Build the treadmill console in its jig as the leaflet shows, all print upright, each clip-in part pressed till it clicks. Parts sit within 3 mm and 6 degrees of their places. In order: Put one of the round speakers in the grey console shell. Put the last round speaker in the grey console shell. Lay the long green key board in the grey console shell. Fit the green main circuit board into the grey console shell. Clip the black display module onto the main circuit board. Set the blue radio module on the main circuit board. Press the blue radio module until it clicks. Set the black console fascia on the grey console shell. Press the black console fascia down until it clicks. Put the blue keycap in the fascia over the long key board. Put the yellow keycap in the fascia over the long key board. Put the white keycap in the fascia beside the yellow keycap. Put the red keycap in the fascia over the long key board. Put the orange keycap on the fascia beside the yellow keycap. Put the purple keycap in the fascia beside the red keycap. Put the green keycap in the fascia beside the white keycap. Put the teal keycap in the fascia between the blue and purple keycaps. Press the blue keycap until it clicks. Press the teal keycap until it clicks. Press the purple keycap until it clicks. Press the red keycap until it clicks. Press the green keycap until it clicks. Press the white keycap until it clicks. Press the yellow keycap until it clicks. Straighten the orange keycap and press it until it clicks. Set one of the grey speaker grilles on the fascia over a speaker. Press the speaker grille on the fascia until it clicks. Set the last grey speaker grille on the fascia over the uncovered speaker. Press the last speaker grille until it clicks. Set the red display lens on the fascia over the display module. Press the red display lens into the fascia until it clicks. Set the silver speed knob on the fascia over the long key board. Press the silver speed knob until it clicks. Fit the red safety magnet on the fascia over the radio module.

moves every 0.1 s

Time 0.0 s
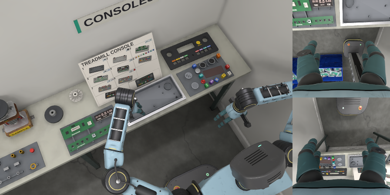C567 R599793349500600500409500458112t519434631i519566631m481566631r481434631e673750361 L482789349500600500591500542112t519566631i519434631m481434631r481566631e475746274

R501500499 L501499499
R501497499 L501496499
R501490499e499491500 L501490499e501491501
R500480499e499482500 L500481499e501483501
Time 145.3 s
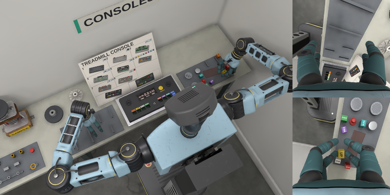C567 R609833430471593477438500578012t519486631i519514631m481516632r481484632e655752378 L430826351500600500431500573112t519566631i519434631m481434631r481566631e422760275

R436486469499503501500r500503499
R428492466500504500500m500496499
R425494464500504501500r500504499
R424495463500504501500m500496498
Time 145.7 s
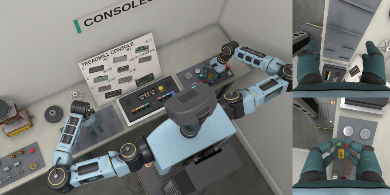C567 R586829419471593478441500581012t519486631i519514631m481515632r481484631e654754380 L430826351500600500431500573112t519566631i519434631m481434631r481566631e422760275

R425495463499503501500r500505499
R425495464500503501500m500496498
R424495464500503501500e470533539
R424495463500504502500m500495498r500505498
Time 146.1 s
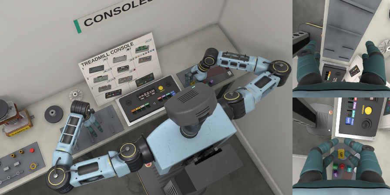C567 R563828409470593479444500583012t519486631i519514631m481515631r481484632e647764392 L430826351500600500431500573112t519566631i519434631m481434631r481566631e422760275

R424495463500504501500r500506498
R425495463500504501500
R425495463500504501500
R425494463m500494498r500506498e424529531
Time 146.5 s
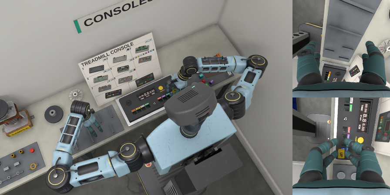C567 R533826395469593481448500585012t519486631i519514631m481515631r481485632e627776406 L430826351500600500431500573112t519566631i519434631m481434631r481566631e422760275

R425495463500503501500e417524524
R425495463500503501500r500507498e416517517
R427495464500504501500
R432497466500504501500
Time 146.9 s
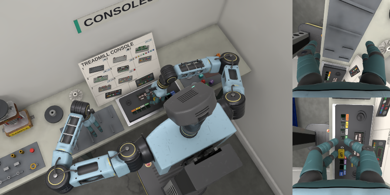C567 R507825383468593482451500587012t519486631i519514631m481515631r481485632e598783413 L430826351500600500431500573112t519566631i519434631m481434631r481566631e422760275

R442505471m500493498
R455515476500502501500r500507497
R471525485
R486530492r500508497
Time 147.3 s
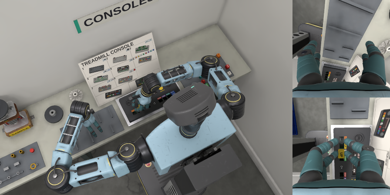C567 R489829375468593483454501589012t519486631i519514631m481515631r481485631e579787410 L429826351500600500431500573112t519566631i519434631m481434631r481566631e422760275

R496528497
R500522498m500492497
R501513499
hold
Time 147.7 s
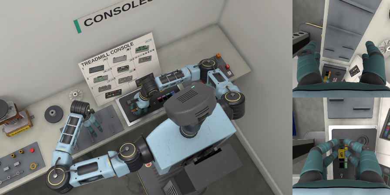C567 R488837374467593483454500589012t519486631i519514631m481515631r481485631e578790408 L430826351500600500431500573112t519566631i519434631m481434631r481566631e422760275

R501501499
Rm500492497r500508497
Rm500491497
Rr500509497
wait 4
R502499500m500490497
hold
hold
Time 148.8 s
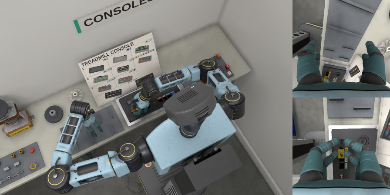C567 R488837374467593483454500589012t519486631i519514631m481515631r481485631e579791408 L430826351500600500431500573112t519566631i519434631m481434631r481566631e422760275

Rr500510497
hold
Rm500490496
R501500500
R501502500
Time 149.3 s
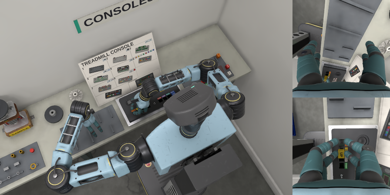C567 R488837374467593483454500589012t519486631i519514631m481515631r481485632e579791408 L430826351500600500431500573112t519566631i519434631m481434631r481566631e422760275

R500503499
R500504499500499501500m500490496r500511496
R500505499
R500506500500499500500
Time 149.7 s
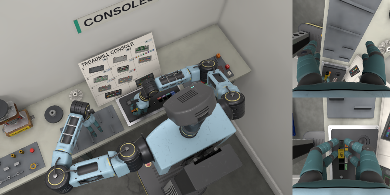C567 R488839374467593482453500588012t519486631i519514631m481514631r481485632e579791408 L429826351500600500431500573112t519566631i519434631m481434631r481566631e422760275

R501508500
R501509500
R501509500m500489496
Rr500512495
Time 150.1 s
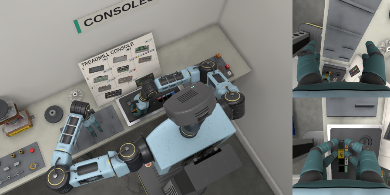C567 R488842374467593482453500588012t519486631i519514631m481514631r481485632e579792407 L429826351500600500431500573112t519566631i519434631m481434631r481566631e422760275

hold
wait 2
Rr500512495
Rm500489495
hold
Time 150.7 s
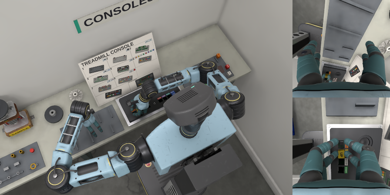C567 R488842374467593482453500588012t519486631i519514631m481515631r481485631e579793407 L430826351500600500431500573112t519566631i519434631m481434631r481566631e422760275

hold
Rt500491500i500508500m500498496r500503496
Rm500499497r500501497
Rm500500497r500500497
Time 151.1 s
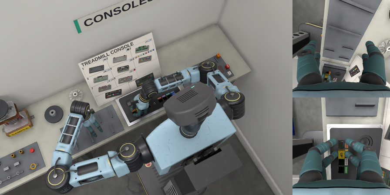C567 R488842374467593482453500588019t519482631i519517631m481516630r481485630e579793407 L430826351500600500431500573112t519566631i519434631m481434631r481566631e422760275

Rm500501498r500499498
Rm500502499r500498499
R501500499m500503500r500497500
Rm500504502r500496501
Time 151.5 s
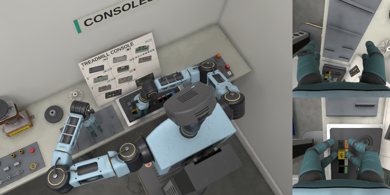C567 R488842374467593482453500588029t519477631i519522631m481517628r481483628e579793407 L430826351500600500431500573112t519566631i519434631m481434631r481566631e422760275

Rm500504503r500495503
R501497500m500504503
R502494500r500497502
R502485500e499492505
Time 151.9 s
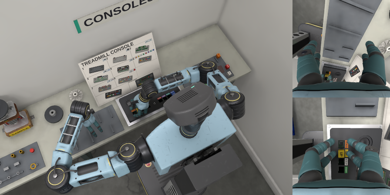C567 R488842374467593482453500588029t519477631i519522631m481522631r481478631e579792407 L430826351500600500431500573112t519566631i519434631m481434631r481566631e422760275

R503475500e499488507
R513470505500496500500
R531472513500490500500
R551480522500484500500
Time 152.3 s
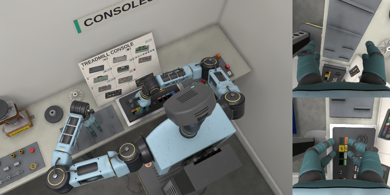C567 R490834375467593482451500587029t519477631i519522631m481523631r481478631e582788411 L429826351500600500431500573112t519566631i519434631m481434631r481566631e422760275

R566489529500480500500
R574496533500477500500t500501500i500499500m500499500r500501500
R577500534500476499500
R577500534500476499500e570479491
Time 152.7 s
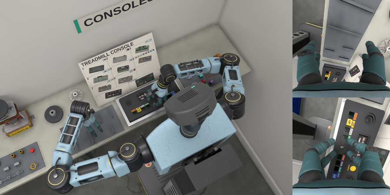C567 R515830386473593474429499571028t519478631i519522631m481522631r481478631e606783412 L430826351500600500431500573112t519566631i519434631m481434631r481566631e422760275

R577500533500476499500e565476486
R577500534500476499500e560474482
R578500533499475499500
R578500534499475499500
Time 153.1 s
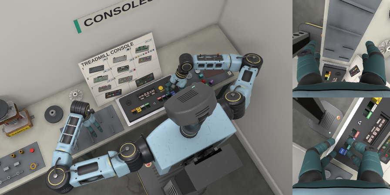C567 R542830398481593468412499548027t519478631i519521631m481522631r481479631e628775406 L430826351500600500431500573112t519566631i519434631m481434631r481566631e422760275

R578500534500475499500
R577500534500476499500
R577500533500476499500
R577500533500476499500
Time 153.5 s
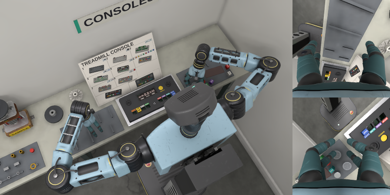C567 R568830409491593463402499521027t519478631i519521631m481522631r481479631e642767397 L430826351500600500431500573112t519566631i519434631m481434631r481566631e422760275

R578500533500475499500
R578500533500475499500
R578500533500475499500
R577500533501476499500
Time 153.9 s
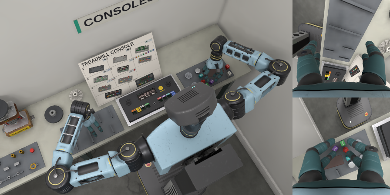C567 R595830421502593462400498492027t519478631i519521631m481522631r481479631e648761390 L430826351500600500431500573112t519566631i519434631m481434631r481566631e422760275

R575500532501477498500
R569503528501479498500
R560509524500481498500
R545518518500486499500
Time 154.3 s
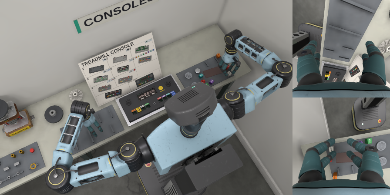C567 R619831431511593464406499467027t519478631i519521631m481522631r481479631e650759387 L430826351500600500431500573112t519566631i519434631m481434631r481566631e422760275

R527527511501491499500
R513530504501495499500
R505525501
R502516499
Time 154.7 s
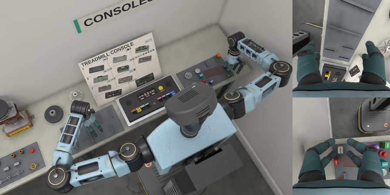C567 R626841434515593465409499459027t519478631i519521631m481522631r481479631e649762389 L430826351500600500431500573112t519566631i519434631m481434631r481566631e422760275

R501508499
hold
hold
hold
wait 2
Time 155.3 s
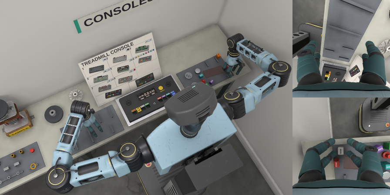C567 R626843434515593466409500459027t519478631i519521631m481522631r481479631e649762389 L430826351500600500431500573112t519566631i519434631m481434631r481566631e422760275

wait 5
R500505498
R501511498
R501515498500501500500
R501514499
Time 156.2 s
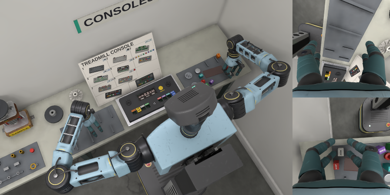C567 R627846434515593466409500459027t519478631i519521631m481522631r481479631e648763390 L430826351500600500431500573112t519566631i519434631m481434631r481566631e422760275

R500509499
Rt500505500i500496501m500494500r500505500
R500501499
Rt500505500i500496500m500494500r500505500
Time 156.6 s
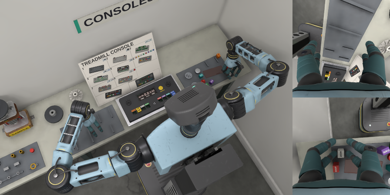C567 R627848434515593465408500460022t519481631i519519631m481519631r481482631e648764390 L430826351500600500431500573112t519566631i519434631m481434631r481566631e422760275

Rm500498500r500502500
Rt500508497i500487495m500487495r500512496
Rt500516493i500475489m500475488r500524489
Rt500521489i500468481m500467480r500533481
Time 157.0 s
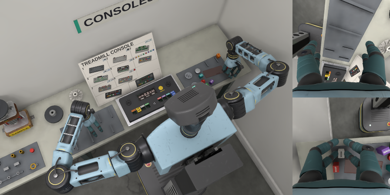C567 R627848434515593466408500460003t519490629i519508628m481514631r481485631e648764390 L430826351500600500431500573112t519566631i519434631m481434631r481566631e422760275

Rt500514493i500478488m500471484r500529484
R500497499t500493504i500510505m500500501r500500501
R500486499t500492504i500512505m500501501
R499472499r500501501
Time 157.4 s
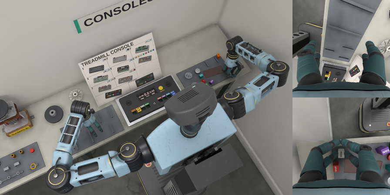C567 R626847434515593466408500460003t519489630i519508629m481515631r481484631e648764390 L430826351500600500431500573112t519566631i519434631m481434631r481566631e422760275

R495458497500502500500
R486454493500504500500i500503501m500498500
R467463484500511500500r500503499
R447476476500518500500
